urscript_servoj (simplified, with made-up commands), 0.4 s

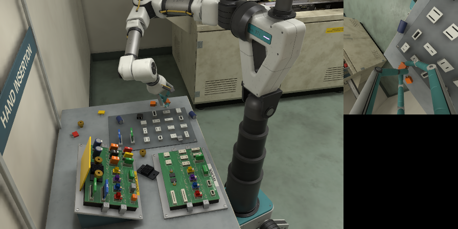R joints 86 60 -112 115 -91 100 -121, 250 -317 64, -47 -32 -82, 88 -11 -46, 27, tips 0 19 187, 17 11 201, -17 10 200. Torso joints 430. Base. Camera 757 748 892, -35 -71 -61, -89 45 -1
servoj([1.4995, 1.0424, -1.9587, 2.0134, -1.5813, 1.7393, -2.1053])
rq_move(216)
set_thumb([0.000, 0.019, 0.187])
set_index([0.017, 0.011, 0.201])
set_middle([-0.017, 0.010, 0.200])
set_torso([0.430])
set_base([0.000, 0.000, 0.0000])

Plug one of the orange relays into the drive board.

servoj([1.4935, 1.0695, -1.9010, 2.0656, -1.5723, 1.6622, -1.5662])
rq_move(238)
set_index([0.006, 0.010, 0.198])
set_middle([-0.006, 0.009, 0.197])
